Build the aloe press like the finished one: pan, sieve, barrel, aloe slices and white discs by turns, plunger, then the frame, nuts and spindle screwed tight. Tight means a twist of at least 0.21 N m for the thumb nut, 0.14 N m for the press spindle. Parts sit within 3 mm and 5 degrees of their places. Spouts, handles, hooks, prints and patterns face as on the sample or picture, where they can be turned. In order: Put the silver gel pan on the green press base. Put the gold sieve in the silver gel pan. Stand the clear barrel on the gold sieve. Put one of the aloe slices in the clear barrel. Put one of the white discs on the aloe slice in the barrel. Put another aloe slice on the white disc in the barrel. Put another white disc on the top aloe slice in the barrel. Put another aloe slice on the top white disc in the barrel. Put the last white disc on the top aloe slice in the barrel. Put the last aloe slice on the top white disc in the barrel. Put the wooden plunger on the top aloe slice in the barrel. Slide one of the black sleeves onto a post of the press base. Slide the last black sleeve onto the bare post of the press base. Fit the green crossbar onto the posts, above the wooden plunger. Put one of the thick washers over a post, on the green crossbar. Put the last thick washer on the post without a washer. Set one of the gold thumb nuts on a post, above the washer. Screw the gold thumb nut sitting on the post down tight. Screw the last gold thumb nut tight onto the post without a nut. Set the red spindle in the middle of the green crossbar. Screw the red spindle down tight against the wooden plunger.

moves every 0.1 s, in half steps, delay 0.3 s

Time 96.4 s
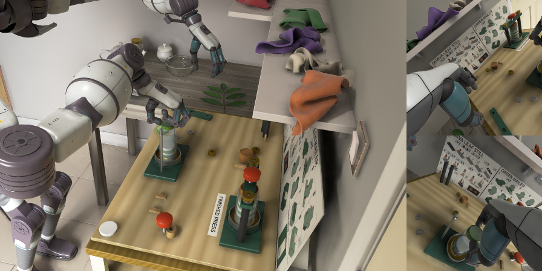C536 R483675493502600500598498478023t524528633i525588635m508554584e419627389 L513656566502600499416503554063t521484653i534400655m509401655e422610674

hold
R500500500
hold
Rt501502500i500498500
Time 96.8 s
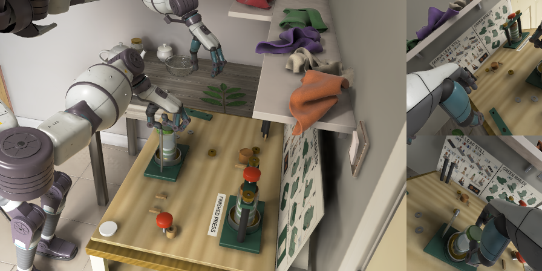C536 R483678492502600500598498478023t524528633i525588635m508554584e419628388 L513656566502600499416503554063t521484653i534400655m509401655e422610674

Rt500501500i500499500
Rt500499500i500501500
hold
Rt500499500i500501500
Rt500498500i500501500
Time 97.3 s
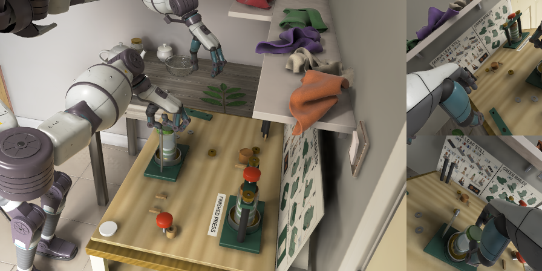C536 R483678492502600500598498478023t524528633i525588635m508554584e419628388 L513656566502600499416503554063t521484653i534400655m509401655e422610674

Rt499496501i499503500
Rt499497502i499503501
Rt500498501m500500503
Ri500501501m500500506
R500498500m500500507
R500488498500502500500m500500505
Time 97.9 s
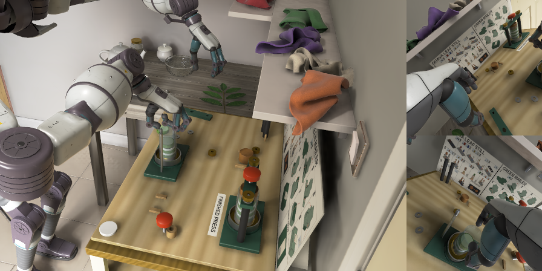C536 R483678492502600500598498478029t524524634i524592635m508554584e419628388 L513656566502600499416503554063t521484653i534400655m509401655e422610674

R499474494500504500500m500500503
R497458478500510500500m500500502
R493450459500516500500
R484456436500520500500e472470465
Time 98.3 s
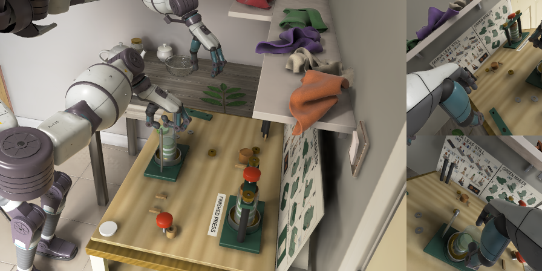C536 R483677492502600500597498478030t524523635i524593636m508554591e419628388 L513656566502600499416503554063t521484653i534400655m509401655e422610674

R476470419498522500500e456474452
R469490409498522502500e443488447
R466508405500522502500e432500446
R465522407500524500500e428506446
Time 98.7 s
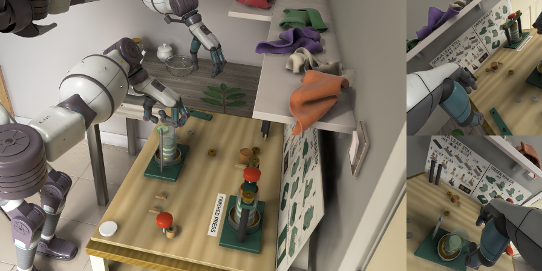C536 R481667484502600501595498467030t524523635i524593636m508554593e415623384 L514656566502600499416503554063t521484653i534400655m509401655e422610674

R464530412498524500500e432504454
R462540414498524500500
R461544417498524500500
R461548419498524500500
